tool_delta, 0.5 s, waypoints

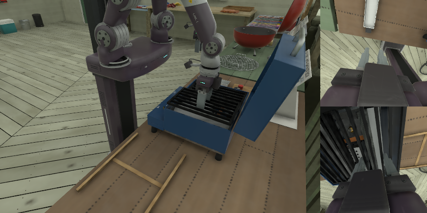R 169 402 619, -1 100 1, -53 0 -85, 53. L 240 376 1193, 0 100 0, -53 0 -85, 28. Base. Camera 594, 0 56 83, 100 0 0

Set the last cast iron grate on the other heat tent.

R500500502500501500490 L499500500500500500500 B500500500
